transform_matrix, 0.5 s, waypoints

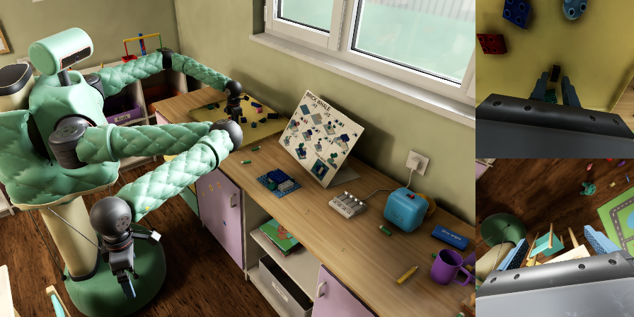R 259 -764 959, 0 0 -100, 0 -100 0, 110. L 768 231 766, 0 0 -100, 18 -98 0, 27. Camera 420 -1374 1712, 18 79 -58, 97 -24 -3
right matrix: 1.000 0.000 -0.002 0.259 0.000 -1.000 0.001 -0.764 -0.002 -0.001 -1.000 0.959; gripper: 0.110
left matrix: 0.984 0.181 0.004 0.768 0.181 -0.984 0.003 0.231 0.004 -0.003 -1.000 0.766; gripper: 0.027

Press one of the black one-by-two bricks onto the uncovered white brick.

right matrix: 1.000 0.000 -0.002 0.259 0.000 -1.000 0.002 -0.763 -0.002 -0.002 -1.000 0.959
left matrix: 0.984 0.181 0.001 0.768 0.181 -0.984 0.003 0.231 0.002 -0.003 -1.000 0.745
